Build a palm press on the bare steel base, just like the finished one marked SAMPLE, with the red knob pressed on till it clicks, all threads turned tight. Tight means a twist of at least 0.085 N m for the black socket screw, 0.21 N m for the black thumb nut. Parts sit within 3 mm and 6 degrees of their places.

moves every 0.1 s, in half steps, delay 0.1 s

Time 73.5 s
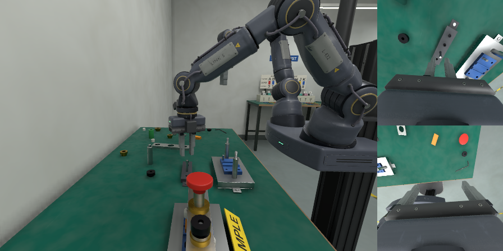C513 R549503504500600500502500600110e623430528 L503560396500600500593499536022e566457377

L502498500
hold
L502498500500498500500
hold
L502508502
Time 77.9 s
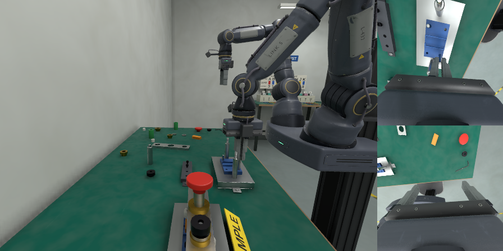C513 R549503504500600500502500600110e623430528 L546561391500600500600500509007e589440369

L500510500
L502510500
L502510500
L502510500
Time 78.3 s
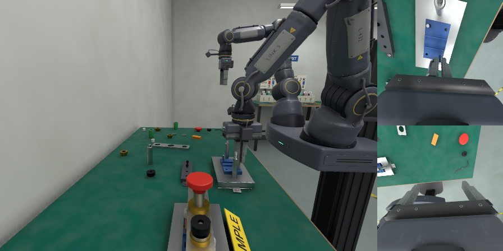C513 R549503504500600500503500600110e623430528 L546563391500600500600500509007e587441369

L502510502
L502508502
L502508500
L502510500
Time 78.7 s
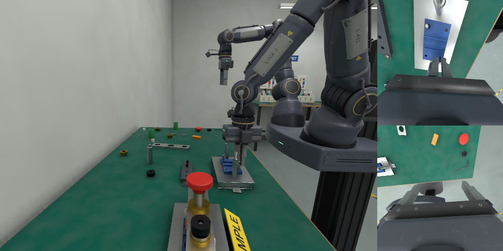C513 R549503504500600500502500600110e623430528 L546565391500600500600500509007e586442370

L502510500
L502510500
L502508500
L502504500
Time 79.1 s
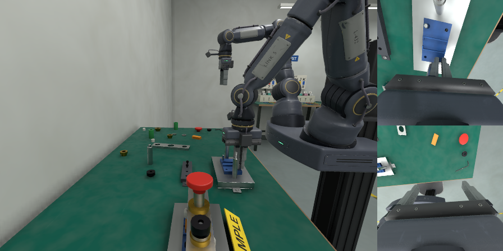C513 R549503504500600500503500600110e623430528 L546568391500600500600500509007e584443370

L502498500
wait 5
L502500500500500500513
hold
hold
hold
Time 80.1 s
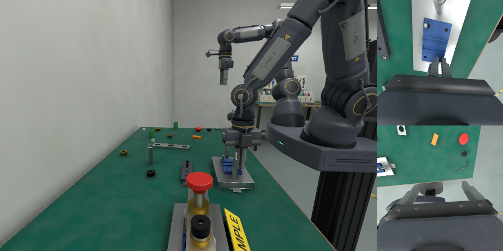C513 R549503504500600500503500600110e623430528 L546568391500600500600500509008e584444370

hold
L500498502
L500494502
L502476500
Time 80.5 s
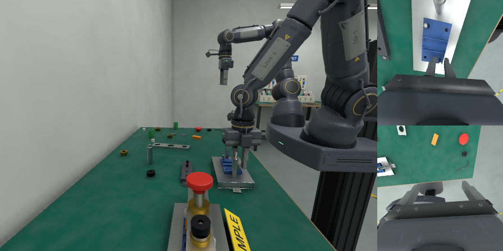C513 R549503504500600500502500600110e623430528 L546568391500600500600500509020e584444370

L500458500500498500500
L489454504500486500500
L473460509500474500500
L465478510500466500500
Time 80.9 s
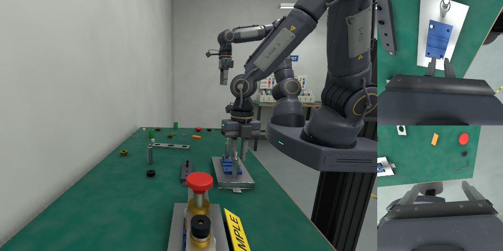C513 R549503504500600500503500600110e623430528 L543559392500600500598500519020e589440370

L463494511500464500500
L464502513500462500500
L462504513500462500500
L463502511500462502500
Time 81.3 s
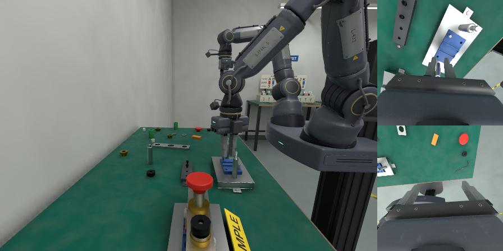C513 R549503504500600500503500600110e622430528 L536558394500600500591500542020e585442373

L461502511500462502500
L463502511500462500500
L462504513500462500500
L462504513500464500500
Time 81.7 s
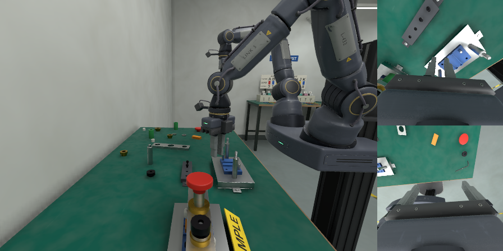C513 R549503504500600500502500600110e623430528 L528559397500600500575500566020e579444376

L461502511500462500500
L463502511500462500500
L461502511500462502500
L464502513500462502500
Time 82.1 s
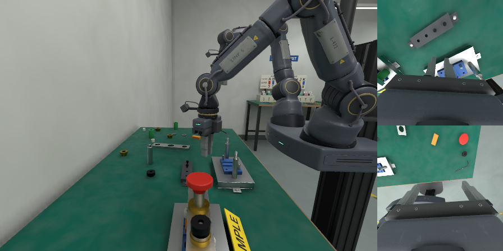C513 R549503504500600500503500600110e623430528 L519560399501600500554500584020e574447381

L464502513500462500500
L463504511500464500500
L461504511500462500500
L461508511500462500500
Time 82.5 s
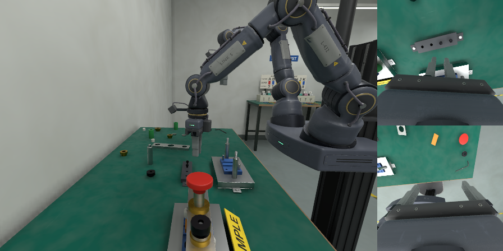C513 R549503504500600500503500600110e623430528 L510561402500600500525500597020e568452387

L464514513500464502500
L473526509498474502500
L487532504500484500500
L494524501500492500500
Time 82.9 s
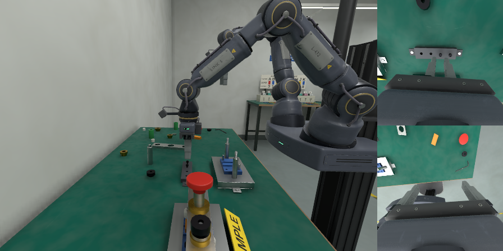C513 R549503504500600500503500600110e623430528 L504565404500600500506500600020e564456391

hold
hold
hold
hold
L504510499
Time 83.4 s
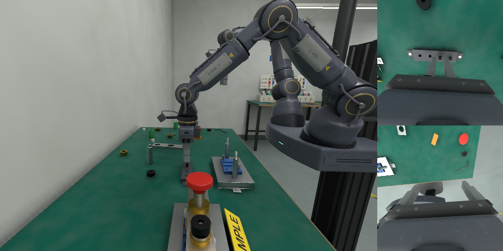C513 R549503504500600500503500600110e623430528 L503568404500600500504500600020e562458391

L504520501
L504524499
L502520500
L502512500
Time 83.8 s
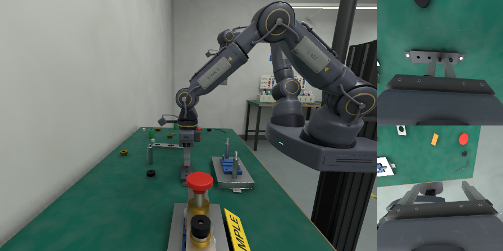C513 R549503504500600500503500600110e623430528 L503572404500600500504500600020e561460392

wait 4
L502498500500500500480
hold
hold
hold
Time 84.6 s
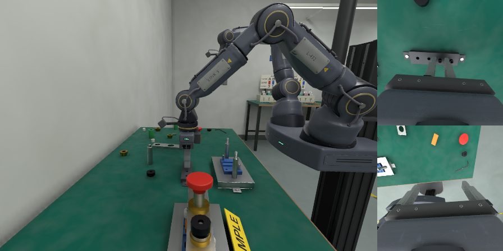C513 R549503504500600500503500600110e623430528 L504573404500600500504500600009e560461392

hold
hold
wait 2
L502476500
L506454501500496500500
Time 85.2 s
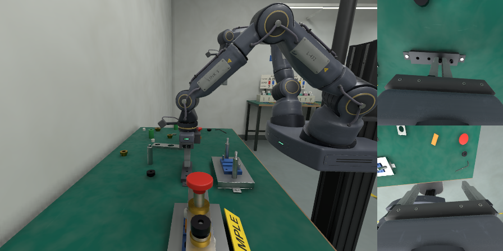C513 R549503504500600500503500600110e623430528 L504572404500600500504500600008e560461392

L519448503500484500500
L531454503500470500500
L537466504500464500500
L540478505500462500500
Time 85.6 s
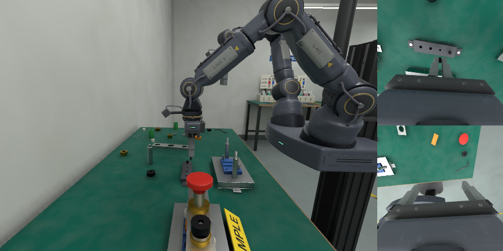C513 R549503504500600500502500600110e623430528 L508562405500600500489500599008e565454392

L541484505500460500500
L541486505500462500500
L541484505500462500500
L541486505500462498500
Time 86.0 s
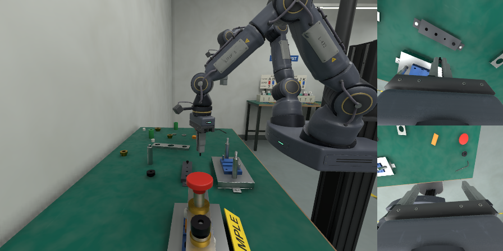C513 R549503504500600500503500600110e623430528 L517559406500600500458500591008e573446395

L540486505500460498500
L539486503500462500500
L541486505500462500500
L541486505500460500500
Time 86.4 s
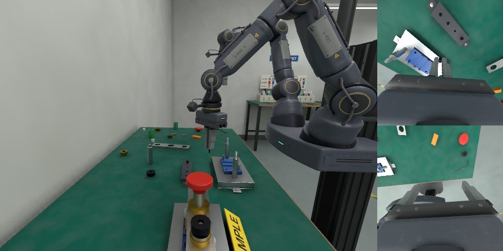C513 R549503504500600500503500600110e623430528 L524556406500600500437500577008e577442397

L539488503500462500500
L541492503500462500500
L541498505500460500500
L541502505500460500500
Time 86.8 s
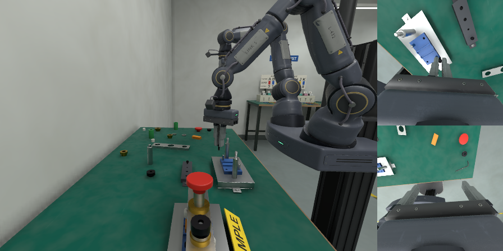C513 R549503504500600500502500600110e623430528 L534555408500600500415500552008e585437400

L540504505500462500500
L540506505500462500500
L541510505500462500500
L539518503500464500500
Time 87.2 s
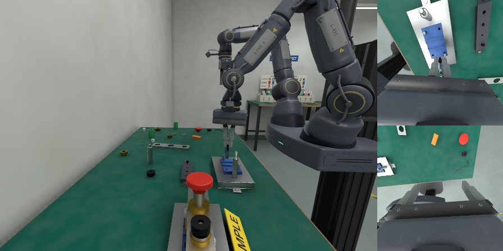C513 R549503504500600500503500600110e623430528 L542556409500600500403500526008e589435403

L529530501500472500500
L518536501500484500500
L508526501500494500500
hold
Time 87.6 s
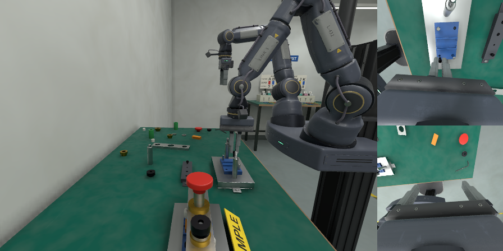C513 R549503504500600500503500600110e623430528 L546562409500600500401500513008e587436406

hold
hold
L502502498
L502506498
L502508500
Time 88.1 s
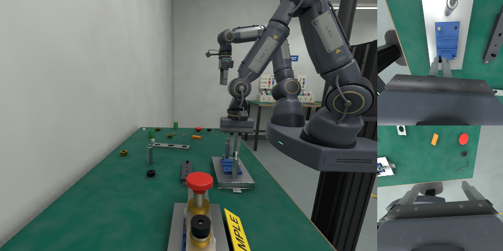C513 R549503504500600500502500600110e623430528 L546563409500600500401500513008e585437406

L502510500
L502510500
L502510500
L502508500
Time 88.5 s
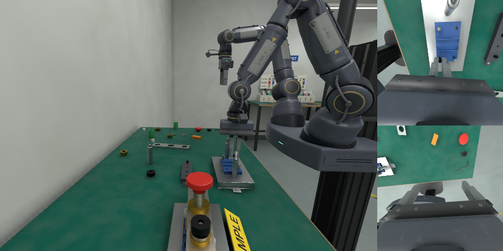C513 R549503504500600500503500600110e623430528 L546565409500600500401500513008e583438407

L502510500
L502510498
L500510498
L502506500
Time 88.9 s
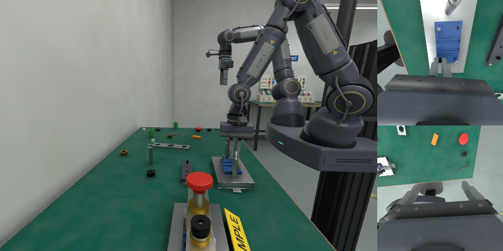C513 R549503504500600500502500600110e623430528 L546567409500600500401500513008e582439407

L502498500
hold
hold
hold
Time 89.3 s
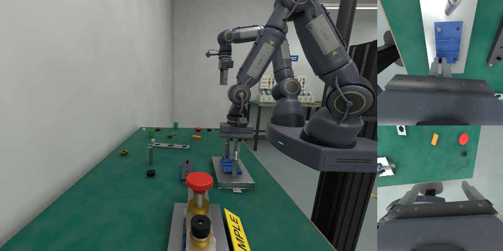C513 R549503504500600500503500600110e623430528 L546568409500600500401500513008e582439407

hold
hold
L502498500500542500500
L502500500500588500500
L502500500502606500500
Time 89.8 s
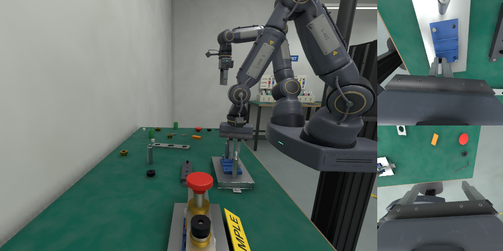C513 R549503504500600500503500600110e623430528 L546568409500600499406500533008e582439406

L502498500502606500500
L502498500500608500500
L502500500500608500500
L502500500500606500500
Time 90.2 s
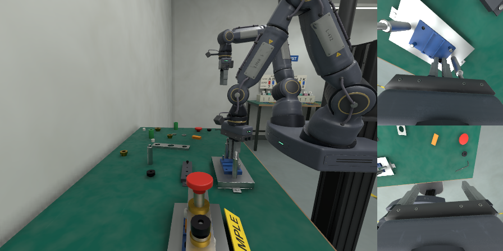C513 R549503504500600500503500600110e623430528 L546568409500600500458500591008e581440397

L502500500500606500500
L502500500500608500500
L502498500500608500500
L502498500500606500500
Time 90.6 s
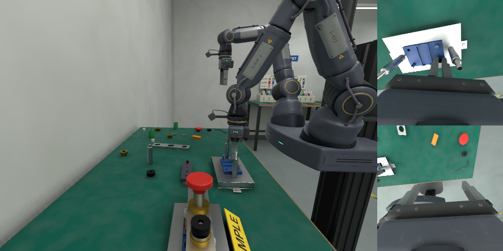C513 R549503504500600500502500600110e623430528 L546568409500600500545500590008e579442387

L502498500500606500500
L502498500500606500500
L502498500500608500500
L502498500500608500500
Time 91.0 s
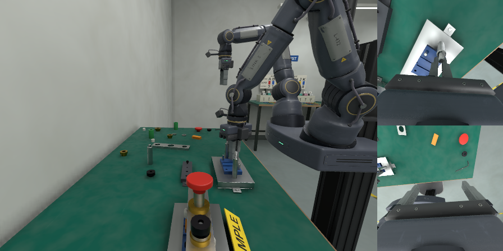C513 R549503504500600500503500600110e623430528 L546568409500600500595500531008e578444379

L502498500500606500500
L502498500500608500500
L502498500500608500500
L502498500500608500500
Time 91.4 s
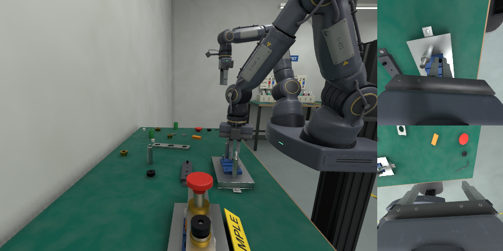C513 R549503504500600500503500600110e623430528 L546568409500600500593500463008e578446374

L502498500500608500500
L502498500500608500500
L502498500500600500500
L502498500500564500500
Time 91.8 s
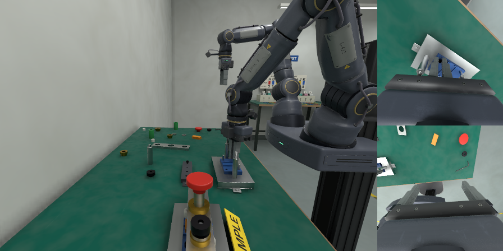C513 R549503504500600500503500600110e623430528 L546568409500600500539500408008e577450368

hold
L502498500500504500500
hold
hold
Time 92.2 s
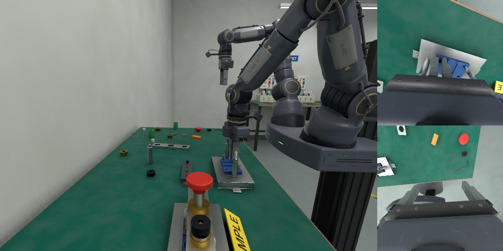C513 R549503504500600500503500600110e623430528 L546568409500600500521500402008e577451366

L502498500500500500510
L502498500500500500506
hold
hold
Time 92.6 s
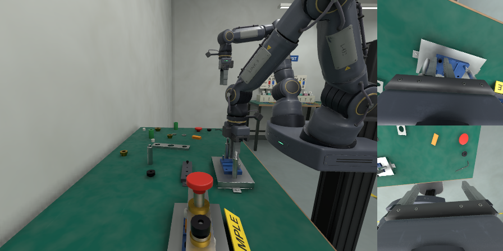C513 R549503504500600500502500600110e623430528 L546568409500600500521500402018e577451366

L500500500500492500500
L500500502500454500500
L502500502500414500500
L502498500500392500500
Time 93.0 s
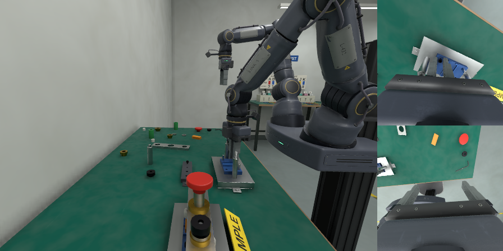C513 R549503504500600500502500600110e623430528 L546568409500600500551500414014e577450368

L502498500500388500500
L502498500500390502500
L502498500500388500500
L502498500500388500500
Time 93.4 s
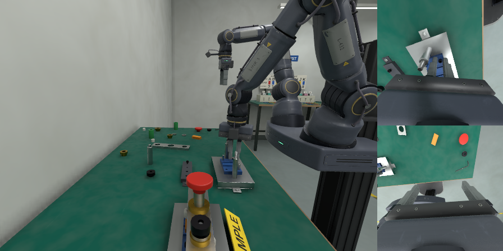C513 R549503504500600500503500600110e623430528 L546568409500600500595500469014e577447373

L502498500500390500500
L502500500500388500500
L502500500500390500500
L502498500500390500500
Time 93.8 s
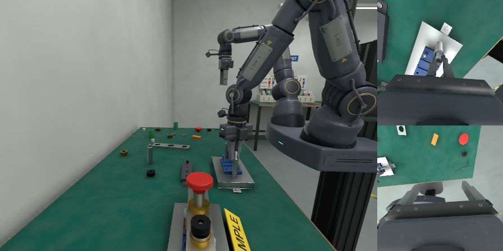C513 R549503504500600500503500600110e623430528 L546568409500600500588500547014e578444380

L502498500500388500500
L502498500500388500500e502492532
L502500500500388500500
L502500500500390500500
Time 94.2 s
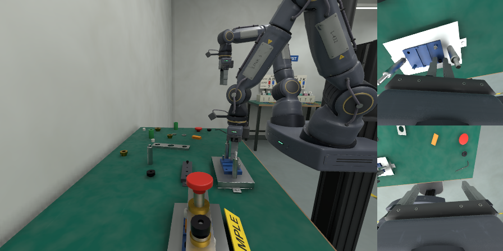C513 R549503504500600500502500600110e623430528 L546568409500600500525500597014e579441388

L502500500500390500500
L500498500500388500500
L500498500500388500500
L502498500500390500500
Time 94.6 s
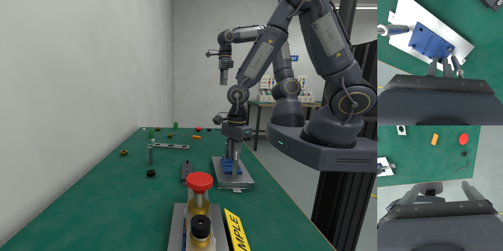C513 R549503504500600500503500600110e622429528 L546568409500600500438500578014e580440398

L502498500500390500500
L502500500500392500500
L502500500500390500500
L502498500500390500500
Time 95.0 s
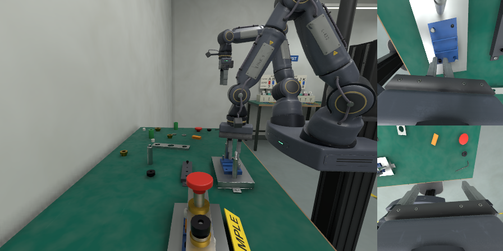C513 R549503504500600500503500600110e622429528 L546568409500600500400500507014e581439408

L502498500500390500500
L502500500500390502500
L502500500500392500500
L502498500500390500500e506510544
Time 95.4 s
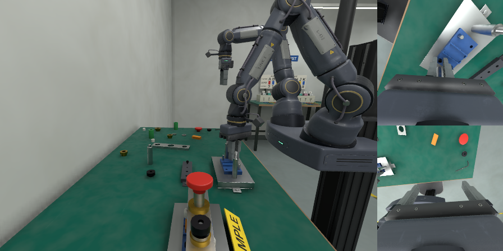C513 R549503504500600500503500600110e623429528 L546568409500600500426500432014e583441417

L502498500500398500500
L502500498500434500500
L502500500500476500500
hold
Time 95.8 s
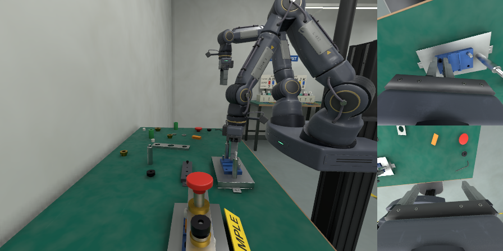C513 R549503504500600500503500600110e623430528 L546568409500600500467500405014e584442423

hold
L502498498500502500486
hold
hold
hold
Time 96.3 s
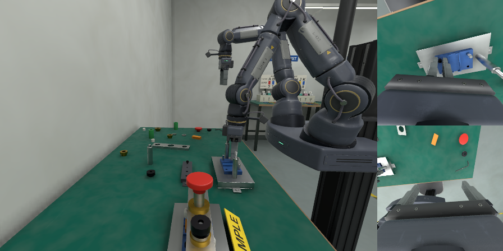C513 R549503504500600500503500600110e623430528 L546568409500600500467500406010e584442423

L502500500500508500500
L502500500500546500500
L502500500500586500500
L502500500500606500500
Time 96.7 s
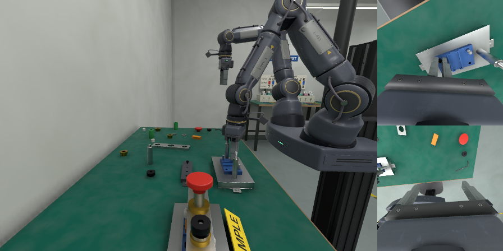C513 R549503504500600500502500600110e623430528 L546568409500600500438500421009e583441419

L502500500500608500500
L502500500500610500500
L502500500502612500500
L502500500502612500500
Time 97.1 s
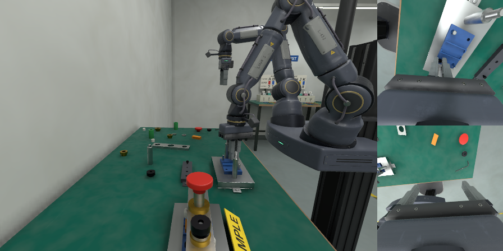C513 R549503504500600500502500600110e623430528 L546568409500600499402500480009e582440413

L502500500502612500500
L502500500500610500500
L502500500500610500500
L502500500502610500500
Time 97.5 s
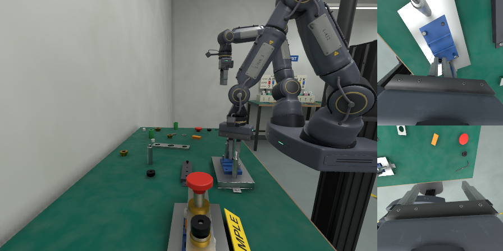C513 R549503504500600500503500600110e623430528 L546568409500600499419500559009e581439403

L502500500502610500500e493506448
L502500500500612500500
L502500500500612500500
L502500500500610500500
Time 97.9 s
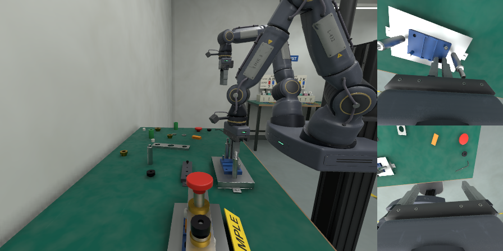C513 R549503504500600500503500600110e623430528 L546568409500600500497500600009e580441391

L502500500500612500500
L502500500500610500500
L502500500500610500500
L502500500500612500500
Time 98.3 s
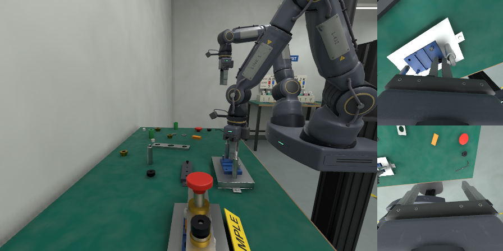C513 R549503504500600500503500600110e623430528 L546568409500600500572500569009e579443383

L502500500500610500500
L502500500500610500500
L502500500500608500500
L502500500500610500500
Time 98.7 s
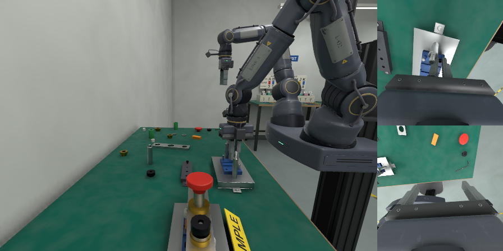C513 R549503504500600500503500600110e623430528 L546568409500600500600500505009e578445377

L502500500500612500500
L502500500500610500500
L502500500500612500500
L502500500500612500500
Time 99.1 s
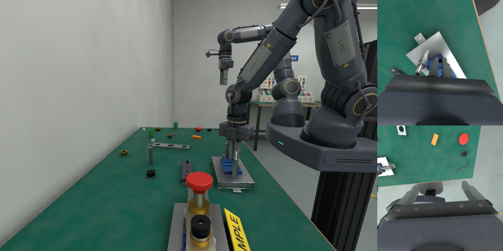C513 R549503504500600500503500600110e623430528 L546568409500600500572500431009e577448371

L502500500500606500500
L500500500500566500500
L500500500500524500500
hold
